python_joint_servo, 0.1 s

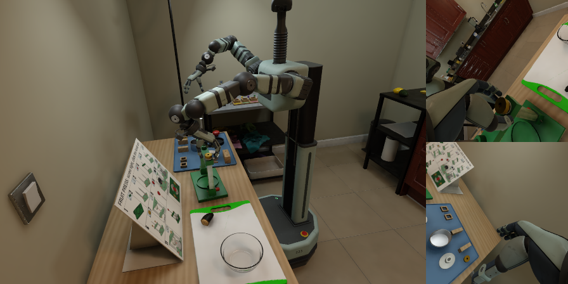R joints 157 59 44 127 54 -3 -32, 464 -233 1157, 6 10 -99, 98 17 8, 81, tips 13 -10 103, 18 89 104, 3 90 105, -11 90 102. L joints 109 13 -8 39 -45 -108 -160, 531 339 1048, 0 1 -100, 98 -20 0, 41, tips 13 -12 104, 20 -66 105, 5 -66 105, -9 -34 55. Torso joints 796. Base. Camera 695 1168 1529, -20 -87 -45, -96 25 -7
right.servo_j([2.744, 1.025, 0.763, 2.209, 0.946, -0.046, -0.565])
right.gripper.move(0.081)
right.move_thumb(0.013, -0.010, 0.103)
right.move_index(0.018, 0.089, 0.104)
right.move_middle(0.003, 0.090, 0.105)
right.move_ring(-0.011, 0.090, 0.102)
left.servo_j([1.905, 0.226, -0.146, 0.677, -0.792, -1.887, -2.791])
left.gripper.move(0.041)
left.move_thumb(0.013, -0.012, 0.104)
left.move_index(0.020, -0.066, 0.105)
left.move_middle(0.005, -0.066, 0.105)
left.move_ring(-0.009, -0.034, 0.055)
torso.move(0.796)
base.move(0.000, 0.000, 0.000)

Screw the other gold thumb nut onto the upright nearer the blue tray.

right.servo_j([2.745, 1.026, 0.763, 2.210, 0.947, -0.045, -0.565])
left.servo_j([1.939, 0.229, -0.132, 0.686, -0.780, -1.920, -2.795])
left.gripper.move(0.040)
left.move_thumb(0.013, -0.013, 0.104)
base.move(0.000, 0.000, 0.001)
